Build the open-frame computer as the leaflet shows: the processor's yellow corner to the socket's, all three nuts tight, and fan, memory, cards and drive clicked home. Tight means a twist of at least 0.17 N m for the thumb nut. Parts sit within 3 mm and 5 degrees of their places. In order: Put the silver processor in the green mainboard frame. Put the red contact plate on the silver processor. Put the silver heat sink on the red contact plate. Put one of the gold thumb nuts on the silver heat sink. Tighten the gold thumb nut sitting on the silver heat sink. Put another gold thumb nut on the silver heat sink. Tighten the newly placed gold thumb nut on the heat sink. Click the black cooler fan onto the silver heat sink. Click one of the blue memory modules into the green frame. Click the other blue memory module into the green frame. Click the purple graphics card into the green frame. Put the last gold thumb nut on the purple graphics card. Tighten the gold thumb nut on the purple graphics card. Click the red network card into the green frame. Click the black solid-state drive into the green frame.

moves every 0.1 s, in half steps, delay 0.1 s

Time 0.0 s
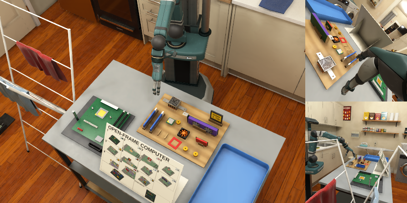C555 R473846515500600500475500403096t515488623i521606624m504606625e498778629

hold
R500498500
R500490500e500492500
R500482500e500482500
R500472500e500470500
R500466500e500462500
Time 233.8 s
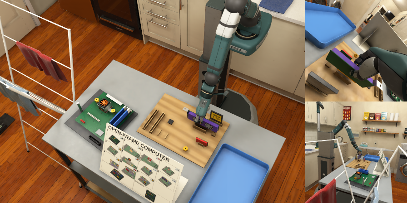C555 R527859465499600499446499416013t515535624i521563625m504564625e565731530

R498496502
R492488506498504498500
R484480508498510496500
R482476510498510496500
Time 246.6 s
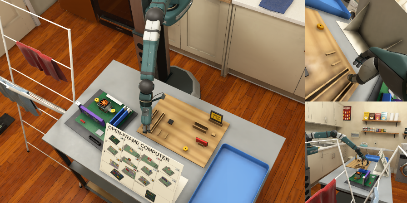C555 R457871465500600499480499402040t515519625i521575626m504574626e473774568

Rt500475501i502525501m501522502
Rt500472498i502524498m502528499
Rt500480497i502518497m502523498
hold
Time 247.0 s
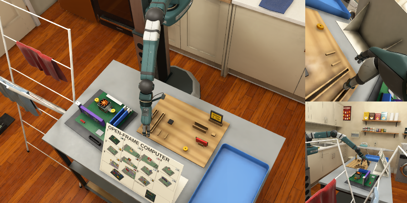C555 R457871465500600499480499402095t515492624i523602625m506601626e473774568

Rt500496499
hold
hold
B501500500
B507500500
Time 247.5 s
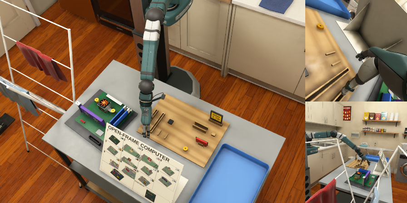C555 R457871465500600499480499402096t515488623i524606624m506606625e474774568

B520500500
B535500501
B548500501
B556500501
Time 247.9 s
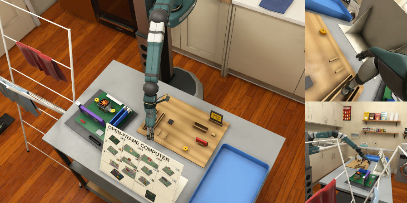C555 R467871458500600499480499402096t515488623i524606624m506606625e484774561

B562500501
B565500502
B563500502
B558500501
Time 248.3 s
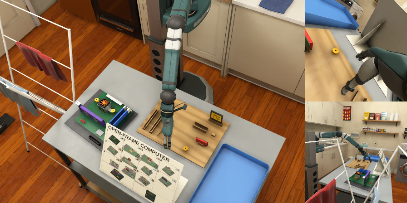C555 R490871443500600500481500402096t515488623i524606624m506606625e506774547

B549500501
B537500501
B523500501
hold
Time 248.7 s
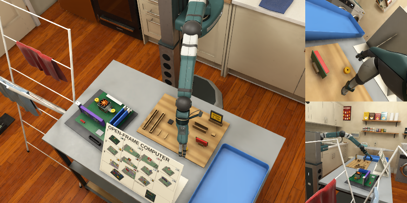C555 R504871434500600500481500402096t515488623i524606624m506606625e519774538

hold
hold
hold
hold
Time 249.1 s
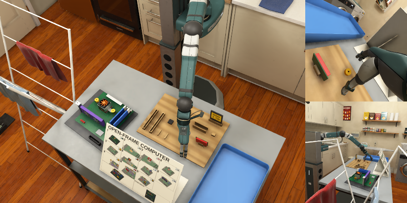C555 R504871435500600499481499402096t515488623i524606624m506606625e520774538

R504500500t500508501i500488501m500492500
R506500502502498500500t500512501i500484501m500488500
Rt500514501i500486501m500488500
Rt500513500i500488500m500488500
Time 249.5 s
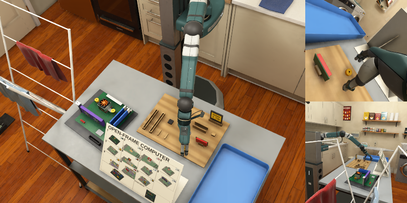C555 R504871435500600500482500402078t515499624i524591625m506595625e520774538

Rt500512500i500488500m500488500
R500500500t500512500i500489500m500488500
Rt500511500i500495500m500488500
Rt500504500i500496500m500495500
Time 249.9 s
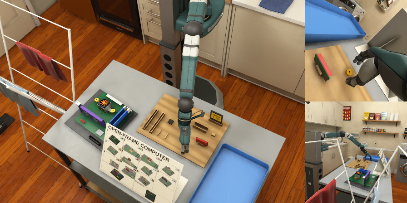C555 R504871435500600500482500402050t515514624i524578626m506580625e520774538

Rt500503500m500495500
Rt500501500m500499500
Rt501511498i499494499m500494498
Rt500505499i500497499m500497499
